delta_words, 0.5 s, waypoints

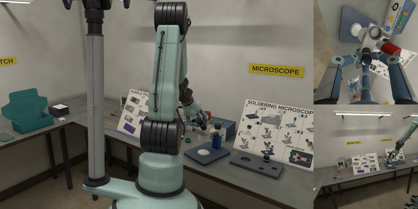R 211 460 1121, 47 82 32, 76 -56 32, 23, tips 0 -18 146, 17 11 146, -17 10 146. Base. Camera 686, 0 31 95, 100 1 0

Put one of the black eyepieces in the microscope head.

R right 0 open 5t500497500i503502500m497501500 B500500500
